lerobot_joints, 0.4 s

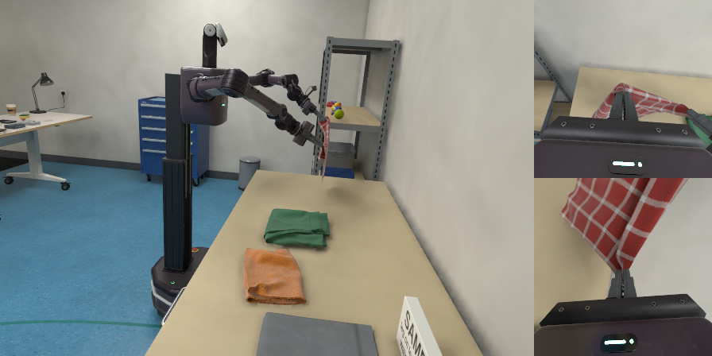R joints 106 48 -125 113 -14 -39 20, 632 -124 1079, 85 23 -47, 42 26 87, 2. L joints 102 47 -96 108 -50 -31 140, 642 110 1164, 80 -19 -57, -13 -98 15, 2. Torso joints 796. Base. Camera 584 -1842 1417, -11 95 -29, 99 13 6
{"right_j1.pos": 106.3, "right_j2.pos": 48.3, "right_j3.pos": -124.6, "right_j4.pos": 112.6, "right_j5.pos": -13.9, "right_j6.pos": -38.7, "right_j7.pos": 19.7, "right_grip.pos": 2, "left_j1.pos": 101.7, "left_j2.pos": 46.7, "left_j3.pos": -95.6, "left_j4.pos": 108.4, "left_j5.pos": -50.2, "left_j6.pos": -31.1, "left_j7.pos": 139.6, "left_grip.pos": 2, "t1.pos": 795.7, "forward.pos": 0.0, "left.pos": 0.0, "turn_left.pos": 0.0}

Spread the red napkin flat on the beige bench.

{"right_j1.pos": 112.6, "right_j2.pos": 48.7, "right_j3.pos": -118.6, "right_j4.pos": 109.1, "right_j5.pos": -30.6, "right_j6.pos": -27.0, "right_j7.pos": 25.7, "right_grip.pos": 0, "left_j1.pos": 99.9, "left_j2.pos": 48.6, "left_j3.pos": -96.8, "left_j4.pos": 106.6, "left_j5.pos": -43.2, "left_j6.pos": -29.1, "left_j7.pos": 131.7, "left_grip.pos": 0, "t1.pos": 795.7, "forward.pos": 0.0, "left.pos": 0.0, "turn_left.pos": 0.0}
